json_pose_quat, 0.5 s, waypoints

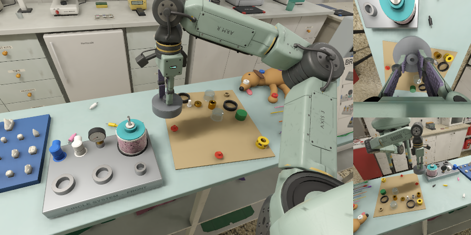R 652 128 192, 0 0 -100, 100 4 0, 26. Base. Camera 192 255 558, 68 -24 -69, -28 -96 5
{"arm": {"position": [0.652, 0.128, 0.192], "rotation": [0.001, 0.692, 0.722, -0.001], "gripper": 0.026}, "base": [0.000, 0.000, 0.000]}

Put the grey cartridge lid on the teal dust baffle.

{"arm": {"position": [0.617, 0.230, 0.243], "rotation": [-0.001, 0.691, 0.723, -0.002], "gripper": 0.023}, "base": [-0.001, 0.000, 0.000]}
